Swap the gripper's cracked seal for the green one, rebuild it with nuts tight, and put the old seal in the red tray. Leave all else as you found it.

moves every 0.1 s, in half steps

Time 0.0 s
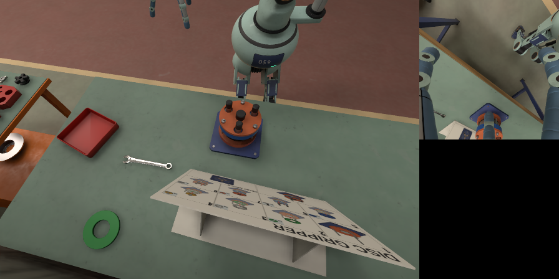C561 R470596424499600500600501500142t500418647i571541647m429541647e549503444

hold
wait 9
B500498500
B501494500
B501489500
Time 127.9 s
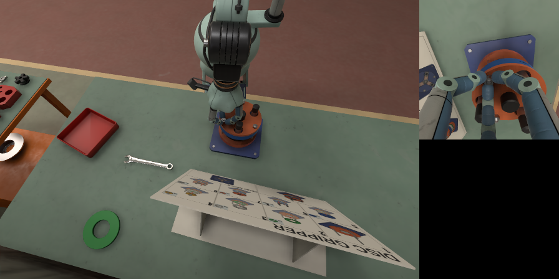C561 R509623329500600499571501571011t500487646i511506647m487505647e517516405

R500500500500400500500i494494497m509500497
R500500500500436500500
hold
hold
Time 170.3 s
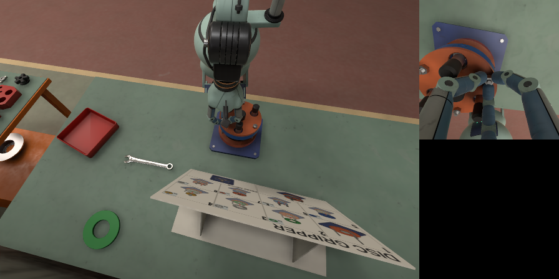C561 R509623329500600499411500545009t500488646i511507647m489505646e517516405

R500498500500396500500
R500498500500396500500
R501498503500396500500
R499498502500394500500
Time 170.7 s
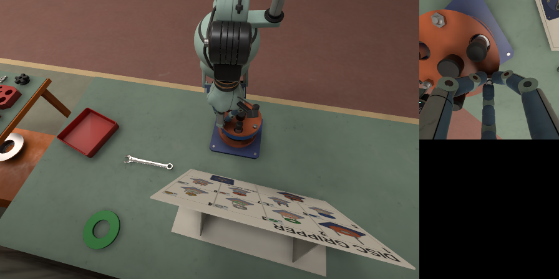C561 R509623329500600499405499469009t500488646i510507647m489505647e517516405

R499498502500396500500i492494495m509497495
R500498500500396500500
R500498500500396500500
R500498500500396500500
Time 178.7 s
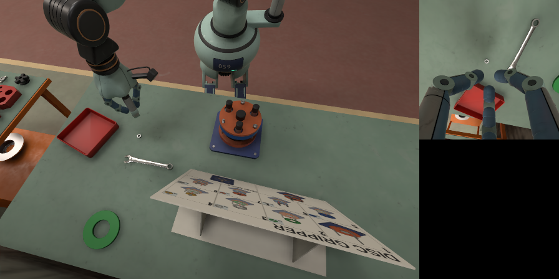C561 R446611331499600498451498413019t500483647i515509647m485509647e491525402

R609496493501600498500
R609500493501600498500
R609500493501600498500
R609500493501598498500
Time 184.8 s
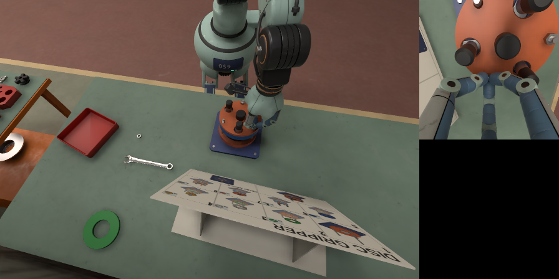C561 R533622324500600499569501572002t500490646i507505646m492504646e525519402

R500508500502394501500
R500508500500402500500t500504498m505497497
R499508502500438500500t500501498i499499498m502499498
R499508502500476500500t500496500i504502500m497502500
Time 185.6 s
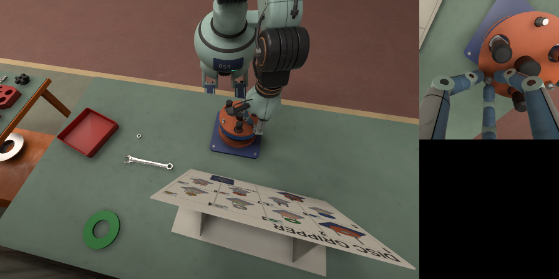C561 R533623325500600499509501600018t500483647i515509647m485508647e525519401

Rm499501500
Rt500501500
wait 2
R500498500500544500500
R500496500500588500500
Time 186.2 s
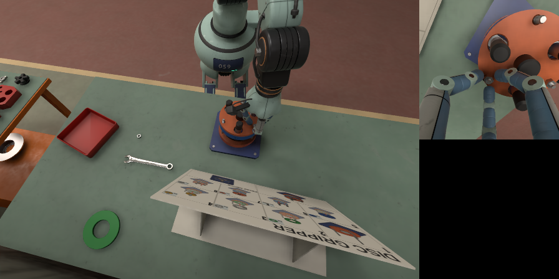C561 R533623325500600499521501598020t500482647i516509647m484509647e525519401

R500496500500604500500
R500498500500604500500
R500500500500604500500i499500500
R500502500500604500500
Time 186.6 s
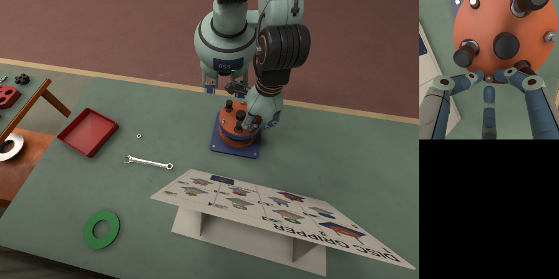C561 R533622324500600499584501554019t500483647i516506647m484509647e525519402

R502502501500604500500
R503502503500606500500i501504501
R499500502500606500500
R498500499500604500500i501501500
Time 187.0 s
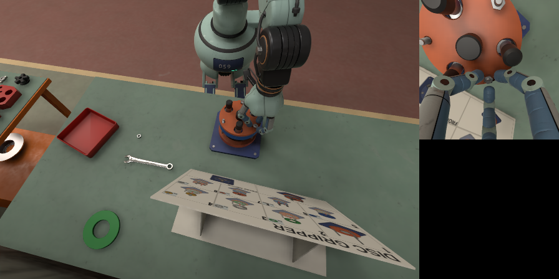C561 R533622325500600499598500479019t500483647i515509647m484509647e525519402

R501500498500604500500
R502500501500604500500
R500500500500606500500
R500500500501604498500
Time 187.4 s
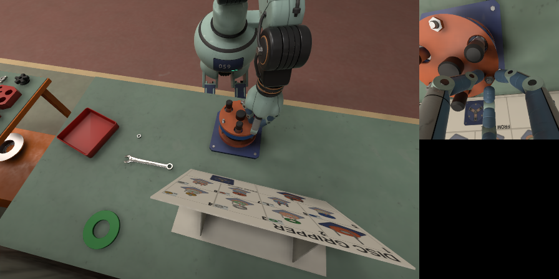C561 R533622325499600499555499416020t500483647i515509647m484509647e525519401

R500500500501604498500
R500500500500604500500
R500500500499604502500
R500500500500606500500
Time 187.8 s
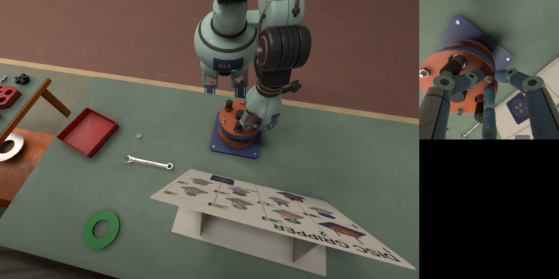C561 R533622324500600499479499402019t500483647i515509647m485510647e525519401

R499500502500604500500m500499500
R497500501500602500500
R498500499498604499500
R500500500498606499500
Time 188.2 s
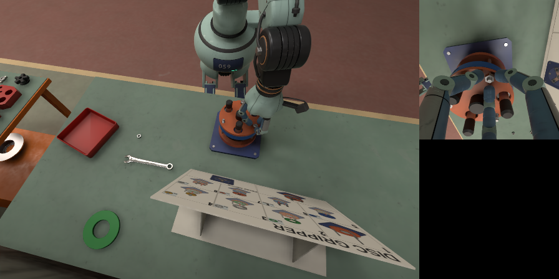C561 R533622325500600499416499445019t500483647i515509647m485509646e525519401

R500500500500604500500
R500500500500604500500
R500502500500604500500
R500500500500602500500
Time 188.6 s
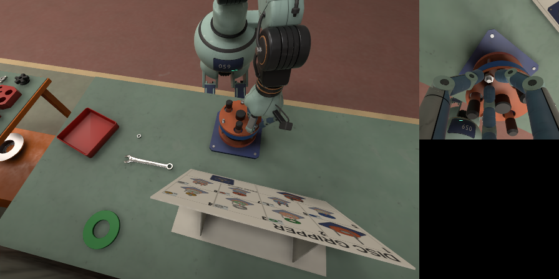C561 R533623325500600499402500520019t500483647i515509647m485509646e525519401

R500500500500604500500
R500500500500604500500
R501502503500606500500m496499501
R501502503500596500500
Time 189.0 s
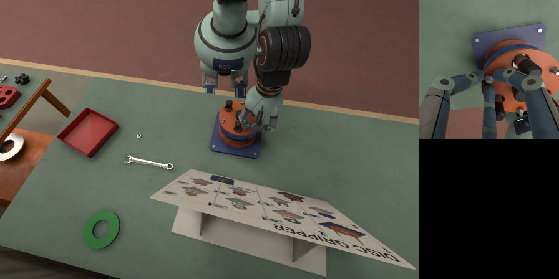C561 R533622324500600499445501584018t500483647i514507646m486509646e525519401

R499502502500560500500
R500504500500522500500t500506500i496498500m504497500
hold
Rt500506500i496497500m505497500
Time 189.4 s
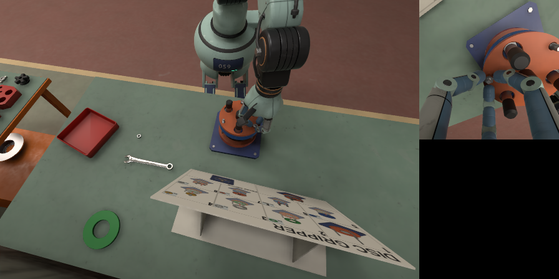C561 R533623325500600499470501595013t500486647i513508647m487507647e525519401

Rt500500499m505498500
Rt500502499m501500500
Rt500506497i495497497m505497497
R498500499500492500500t500509497i493496496m506496496
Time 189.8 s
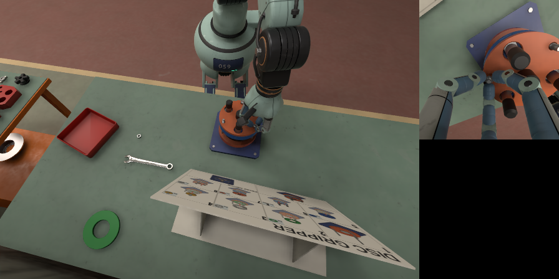C561 R533623325500600499469501595010t500487647i512507647m489506647e525519401

R498500499500456500500t500508497
R500500500500418500500
R500502500500400500500t500506497
R499502502500396500500i497497498m506498497
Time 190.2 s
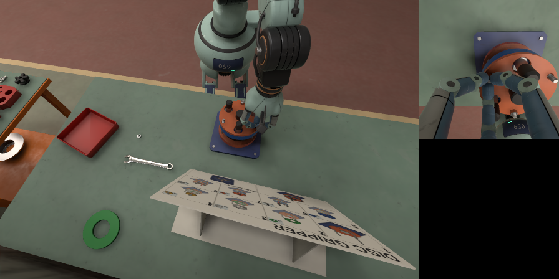C561 R533622324500600499421501561004t500490646i508506645m491504645e525519401

R499504502500396500500
R500506500500394500500
R500506500500396500500
R500506500500396500500
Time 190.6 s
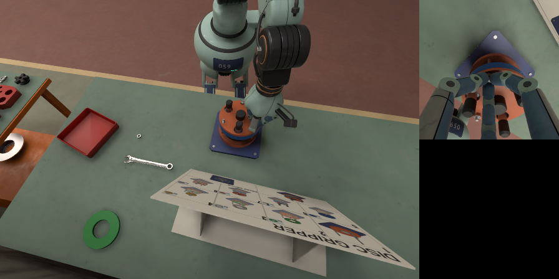C561 R533622325500600499401500487003t500490646i508505645m492504645e525519402

R500506500502396501500
R500506500502394501500
R500506500500394500500
R500506500500396500500
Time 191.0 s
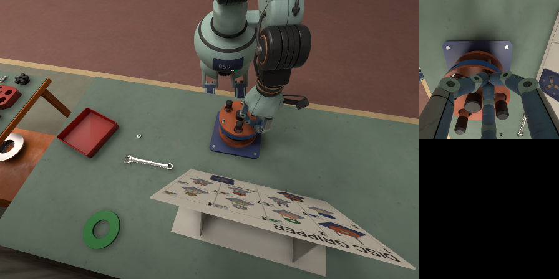C561 R533622325500600499439499421003t500490646i508506645m492504645e525519402

R500506500500396500500
R500506500502394501500
R500506500502394501500
R500506500500396500500
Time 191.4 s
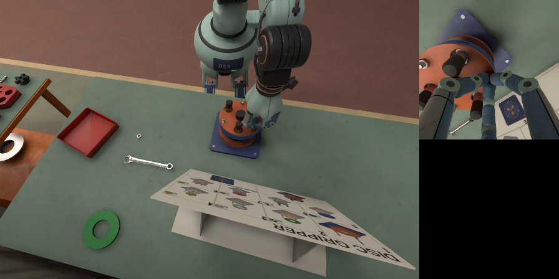C561 R533622324500600499513499401003t500491646i508506645m492504645e525519402

R500506500501396498500
R500506500502396501500i498496499m503500499
R502506501502396501500
R502506501500394500500i497497499m503499499
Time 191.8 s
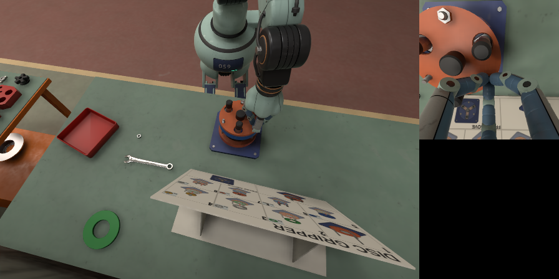C561 R533622324500600499579499439003t500491646i508505645m492504645e525519401

R500506500500396500500
R500506500502396501500
R500506500502396501500
R500506500500394500500
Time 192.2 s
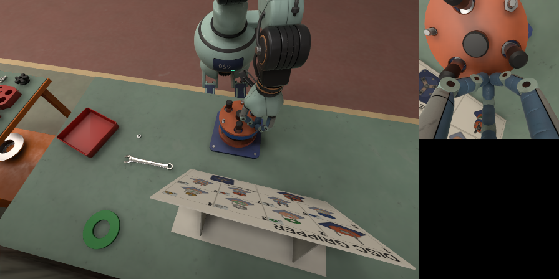C561 R533622324500600499599500513003t500491645i508505645m491504645e525519401

R500506500500394500500
R500508500500396500500
R500508500500396500500
R500508500500396500500
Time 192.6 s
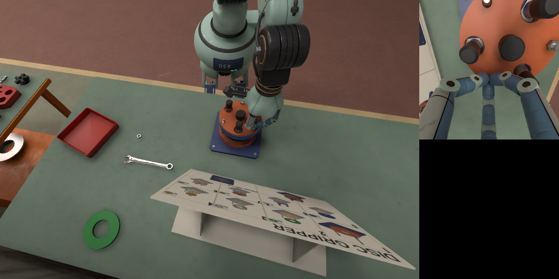C561 R533622324501600499562501579003t500491645i508505645m491504645e525519401

R500508500499394502500
R502508501499402502500t500502499i498498499m503499499
R502508501502438501500t500501500i499499500m501500500
Rt500499500i501501500m499501500
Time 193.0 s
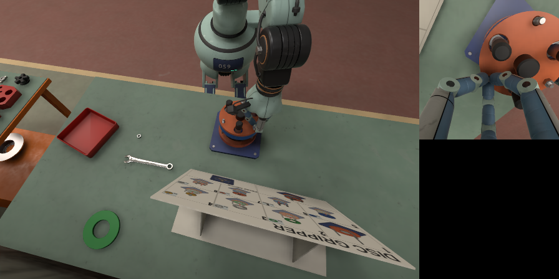C561 R533622324500600499509501600003t500490646i508505645m491504645e525519401

R499508502500496500500t500497500i503502500m497502500
Rt500495500i505503500m495503500
hold
R500504500
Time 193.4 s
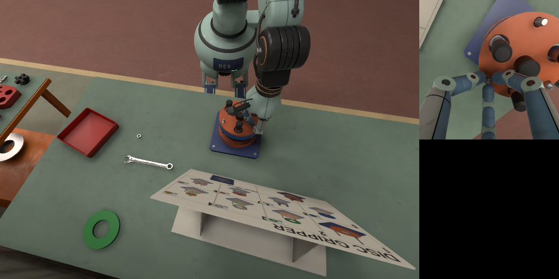C561 R533623325500600499509501600013t500485646i512508645m487506645e525519401

Rt500499500i501500501
Rm500500501
Ri499500500m501500500
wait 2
R500498500500544500500
R500496500500588500500
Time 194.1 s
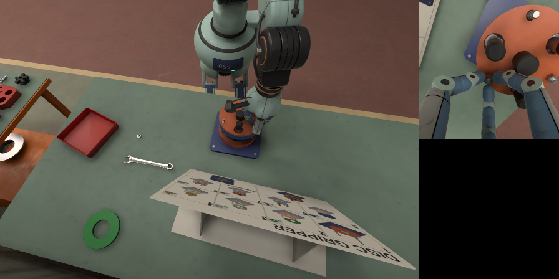C561 R533623325500600499531501595013t500485646i512508645m487506645e525519401

R500496500500604500500t500499500i501500500m499501500
R500500500500604500500i502500501m499501501
R500500500500604500500t500498501i503501501m498502501
R500500500500604500500
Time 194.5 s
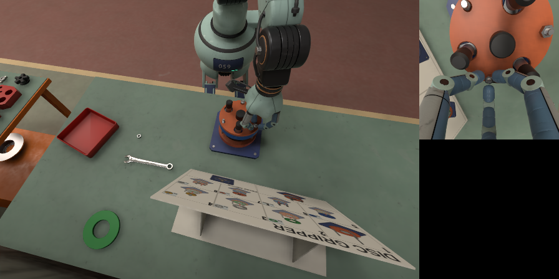C561 R533622324500600499589501546016t500483646i513506645m486508646e525519402

R502500501500604500500i502503501m499501501
R501502503500604500500
R500502500500604500500i502502501
R500500500500606500500i501501501
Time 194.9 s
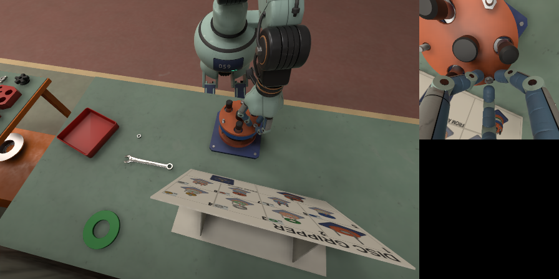C561 R533622325500600499595500470019t500483647i515509646m485508647e525519401

R500500500500604500500
R500500500500604500500
R500500500500604500500i500499500
R500500500500604500500
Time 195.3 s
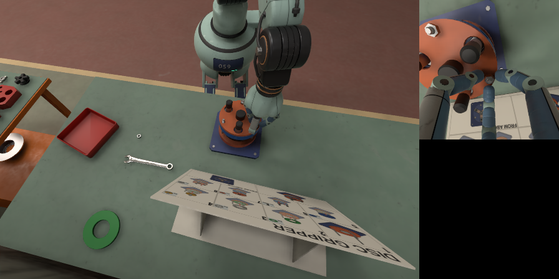C561 R533622325500600499546499411019t500483647i516509647m485508647e525519401

R500500500500604500500
R500500500500604500500
R500500500500606500500
R500500500498604499500
